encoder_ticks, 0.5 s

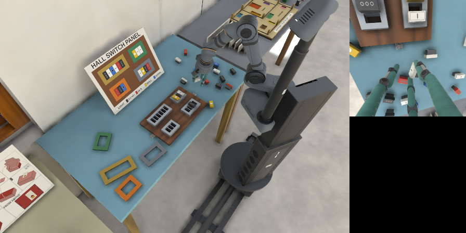R joints -50 -3 16 130 -25 32 81, 383 343 1021, 18 2 -98, 38 92 9, 51. Torso joints 841. Base. Camera -592 906 2219, 53 -22 -82, -36 -93 1
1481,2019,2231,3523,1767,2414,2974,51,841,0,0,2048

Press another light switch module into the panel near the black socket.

1410,2024,2209,3388,1781,2656,3057,40,841,0,0,2048
